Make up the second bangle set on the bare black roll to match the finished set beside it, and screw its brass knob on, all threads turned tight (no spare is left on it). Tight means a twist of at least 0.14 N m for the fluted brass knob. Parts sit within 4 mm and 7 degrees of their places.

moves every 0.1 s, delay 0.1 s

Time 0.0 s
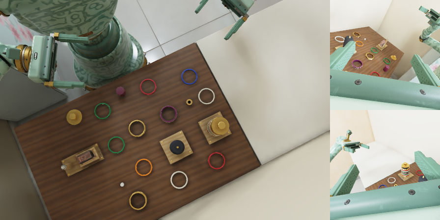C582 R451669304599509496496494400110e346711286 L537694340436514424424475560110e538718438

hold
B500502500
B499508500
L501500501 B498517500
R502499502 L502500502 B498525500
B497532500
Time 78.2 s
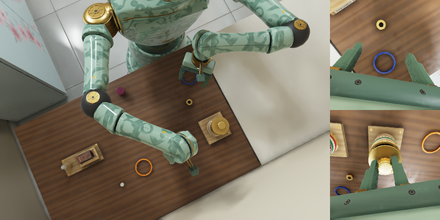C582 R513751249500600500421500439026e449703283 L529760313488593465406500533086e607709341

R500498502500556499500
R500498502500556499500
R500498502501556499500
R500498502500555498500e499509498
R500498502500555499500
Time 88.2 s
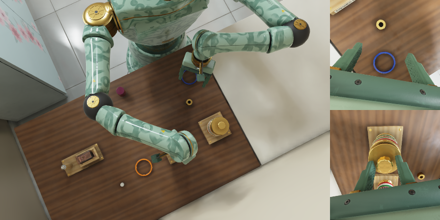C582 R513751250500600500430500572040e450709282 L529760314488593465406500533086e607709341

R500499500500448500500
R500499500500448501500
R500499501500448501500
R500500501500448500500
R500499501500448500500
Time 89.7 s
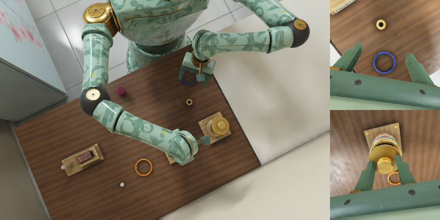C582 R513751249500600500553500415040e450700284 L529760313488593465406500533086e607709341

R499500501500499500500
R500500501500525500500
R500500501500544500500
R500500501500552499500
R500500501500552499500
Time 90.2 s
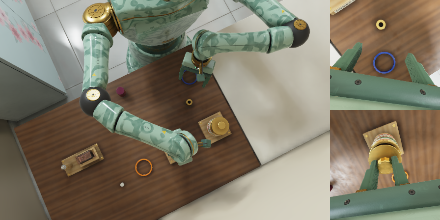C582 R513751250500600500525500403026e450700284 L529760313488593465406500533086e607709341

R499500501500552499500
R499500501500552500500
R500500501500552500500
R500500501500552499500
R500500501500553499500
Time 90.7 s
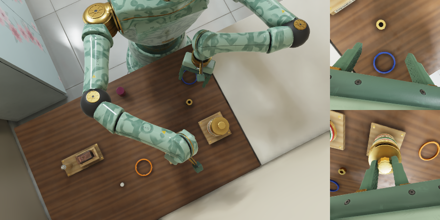C582 R513751249500600500434500425026e449702283 L529760313488593465406500533086e607709341

R500499501500552499500
R500499502500552499500
R500499502500552499500e499510498
R500499502501552499500
R500499502501552498500
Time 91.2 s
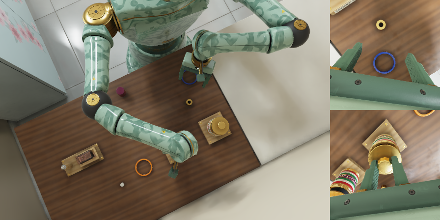C582 R513751249499600500401499513026e449705282 L529760313488593465406500533086e607709341

R500499502500552498500
R501499502500552499500
R501499501500552499500
R501499501500552499500
R501499501499552499500
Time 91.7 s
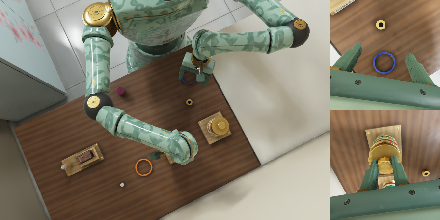C582 R513751249499600501456499590026e450709282 L529760313488593465406500533086e607709341

R501499501499552499500
R501499501499553499500
R501499501499552499500
R501499501499552499500
R501499501499551499500
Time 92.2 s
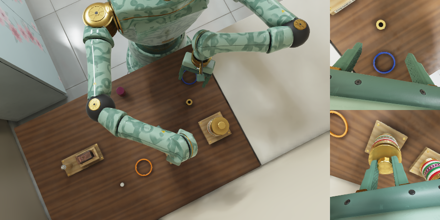C582 R513751250499600501550500586026e451713281 L529760313488593465406500533086e607709341

R501499501499546499500
R501499501499542499500e505517499
R501499501500530499500
R500499501501515499500
hold
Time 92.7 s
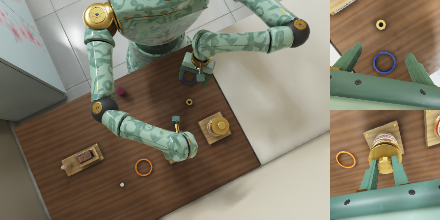C582 R513751250500600500594500534027e452720281 L529760313488593465406500533086e607709341

hold
R501499501500501500540
R501499501500501500540
R500499501500501500540
R500499501500501500540
R500499501500501500540
R500499501500501500540
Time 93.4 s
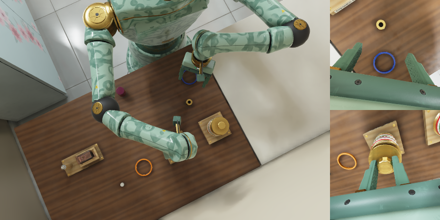C582 R513751250500600501595500532044e453720281 L529760313488593465406500533086e607709341

R500499500500500500511
hold
hold
R500494501499498500500
R500486501499495500500
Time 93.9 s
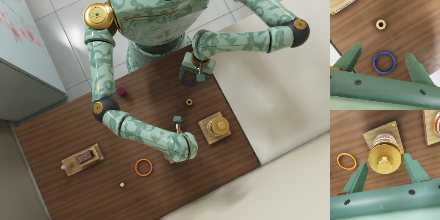C582 R513751250500600501595500532070e453720281 L529760313488593465406500533086e607709341

R499476502500491500500e499477502
R497469504500487500500e497469503
R494470509500485500500
R490476516500484500500
R486484523500484500500
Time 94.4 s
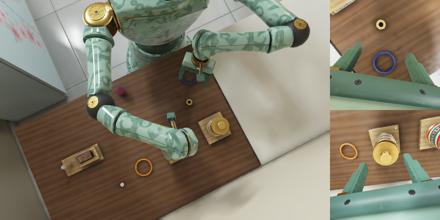C582 R511738252500600500586500552070e451709282 L529760314488593465406500533086e607709341

R482489528500483500500
R481492531501483500500
R481494531501484501500
R484496526501487501500
R489497519501490500500
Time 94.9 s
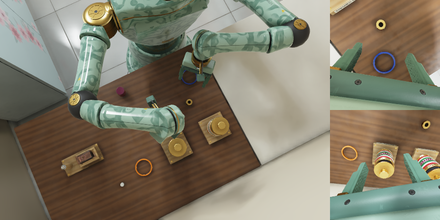C582 R502733267500600500566500575070e439706282 L529760314488593465406500533086e607709341

R493498511501494500500
R497499505
hold
hold
hold
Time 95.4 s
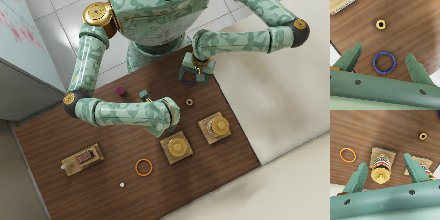C582 R500732271500600500560499580070e435706283 L529760313488593465406500533086e607709341

hold
hold
hold
hold
hold
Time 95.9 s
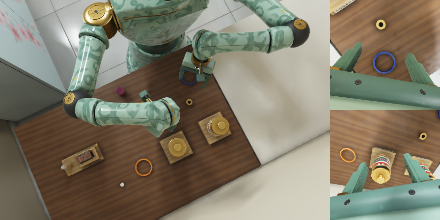C582 R500732271500600501560499580070e435706283 L529760313488593465406500533086e607709341

done
